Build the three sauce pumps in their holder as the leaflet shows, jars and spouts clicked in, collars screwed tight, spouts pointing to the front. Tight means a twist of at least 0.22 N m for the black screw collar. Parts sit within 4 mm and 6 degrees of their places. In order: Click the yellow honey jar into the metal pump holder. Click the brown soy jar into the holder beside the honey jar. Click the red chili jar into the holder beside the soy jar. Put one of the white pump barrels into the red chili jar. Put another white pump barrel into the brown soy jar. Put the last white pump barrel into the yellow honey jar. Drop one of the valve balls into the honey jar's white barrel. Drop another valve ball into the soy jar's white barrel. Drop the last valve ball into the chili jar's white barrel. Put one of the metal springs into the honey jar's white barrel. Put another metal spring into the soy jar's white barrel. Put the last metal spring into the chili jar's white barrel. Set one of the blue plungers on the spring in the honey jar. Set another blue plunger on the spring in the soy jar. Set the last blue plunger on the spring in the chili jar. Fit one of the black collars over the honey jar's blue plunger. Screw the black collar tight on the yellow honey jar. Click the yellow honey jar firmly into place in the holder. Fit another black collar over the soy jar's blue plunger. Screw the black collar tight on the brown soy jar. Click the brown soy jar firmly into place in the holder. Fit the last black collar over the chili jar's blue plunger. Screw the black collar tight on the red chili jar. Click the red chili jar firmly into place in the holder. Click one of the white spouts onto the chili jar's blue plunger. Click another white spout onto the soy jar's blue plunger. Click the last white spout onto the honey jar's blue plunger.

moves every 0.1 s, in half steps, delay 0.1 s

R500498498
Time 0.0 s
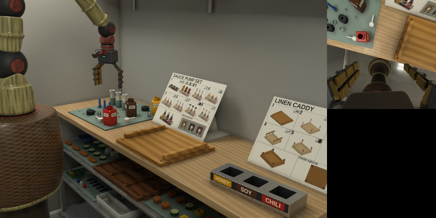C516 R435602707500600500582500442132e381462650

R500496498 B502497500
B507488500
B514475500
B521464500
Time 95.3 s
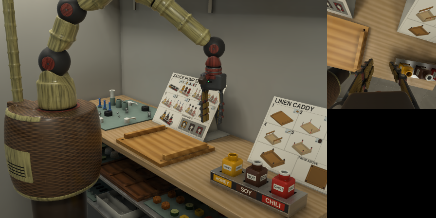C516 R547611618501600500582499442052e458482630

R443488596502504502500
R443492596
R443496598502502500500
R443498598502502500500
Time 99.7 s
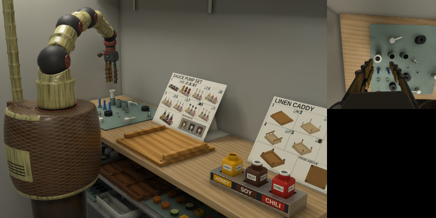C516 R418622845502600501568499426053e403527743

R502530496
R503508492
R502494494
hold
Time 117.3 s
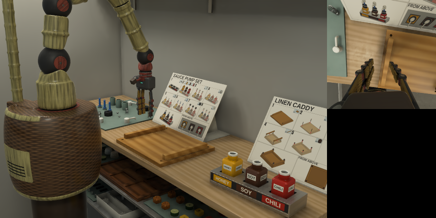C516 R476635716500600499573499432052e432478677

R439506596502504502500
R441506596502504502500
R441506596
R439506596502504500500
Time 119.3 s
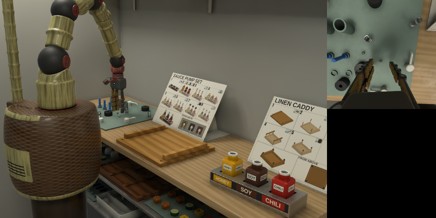C516 R437649777500600500567500426052e416498715

R506496496
hold
hold
R498518500500500500474
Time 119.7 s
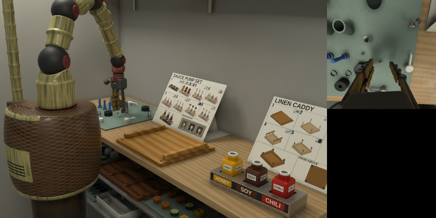C516 R438649777500600500567500426052e416498715

R498538504
R498542502
R500526500
R500512496
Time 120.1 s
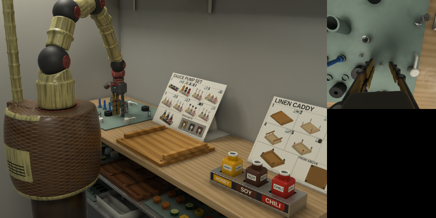C516 R438657778500600499567500426041e417504718

hold
hold
hold
hold
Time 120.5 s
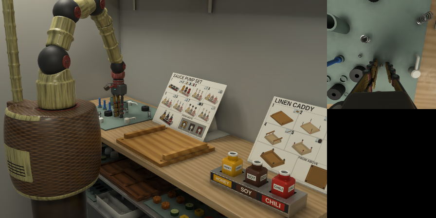C516 R438658778500600500567500426026e417504718

hold
R500496498500500500482
hold
hold
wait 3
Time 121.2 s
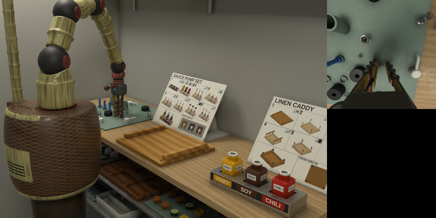C516 R438658778500600500567500426022e417504719

hold
hold
hold
R500496496502500500497
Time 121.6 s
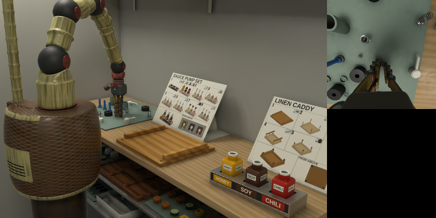C516 R438658778500600500567500426010e417504719

R502482494502500500497
R505456488500500500497
R518438469500500500497
R537444436
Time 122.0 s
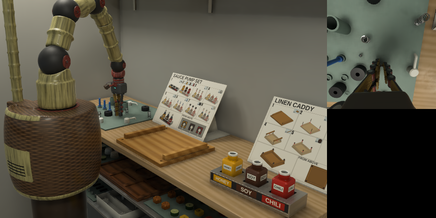C516 R438652777500600500567500426010e417498714

R552456414
R559464406
R561468406
R561472404
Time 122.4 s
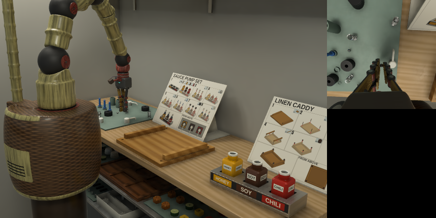C516 R449644759500600501567501426010e422488701

R559472404
R559470404
R559472404
R561474402
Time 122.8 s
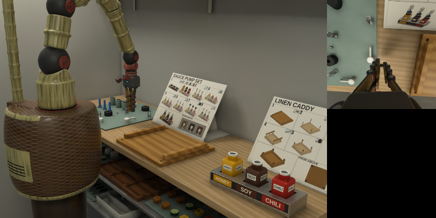C516 R462638739500600501567501426010e427482688

R561476402
R561478402
R561482402
R561486402
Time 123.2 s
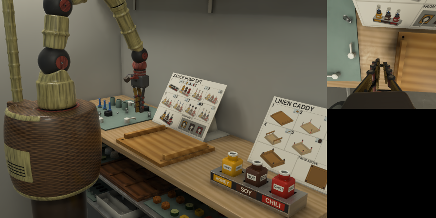C516 R474634719499600501567501426010e432478676

R561486402
R561486400
R561486402
R561486402
